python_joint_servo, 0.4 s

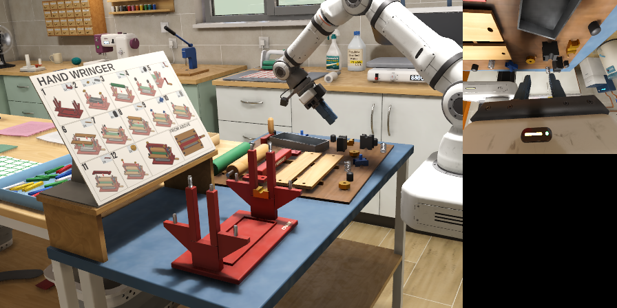R joints 17 47 84 -20 87 -23, 514 -217 124, -64 -16 -75, 24 -97 0, 38. Torso joints 544. Base. Camera -148 1259 528, 56 -77 -30, -82 -57 -6
arm.servo_j([0.295, 0.813, 1.459, -0.345, 1.518, -0.399])
arm.gripper.move(0.038)
torso.move(0.544)
base.move(0.000, 0.000, 0.000)

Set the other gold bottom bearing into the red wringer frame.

arm.servo_j([0.433, 0.961, 1.303, -0.438, 1.496, -0.510])
